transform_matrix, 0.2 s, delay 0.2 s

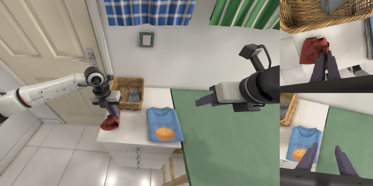R 401 -255 1042, 50 0 -87, 0 -100 0, 51. L 460 130 863, -2 -15 -99, -12 -98 15, 7. Base. Head 0 45. Camera 151 0 1344, 71 0 -71, 0 -100 0
right matrix: 0.867 0.001 0.499 0.401 0.000 -1.000 0.003 -0.255 0.499 -0.003 -0.866 1.042; gripper: 0.051
left matrix: 0.993 -0.115 -0.021 0.460 -0.117 -0.981 -0.152 0.130 -0.003 0.153 -0.988 0.863; gripper: 0.007
base: 0.000 0.000 0.000
head: -0.001 0.783

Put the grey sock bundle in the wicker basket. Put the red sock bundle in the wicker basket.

right matrix: 0.867 0.001 0.499 0.401 0.000 -1.000 0.003 -0.255 0.499 -0.002 -0.867 1.042
left matrix: 0.990 -0.135 -0.035 0.458 -0.139 -0.960 -0.243 0.125 -0.001 0.245 -0.969 0.878; gripper: 0.005
head: -0.003 0.781
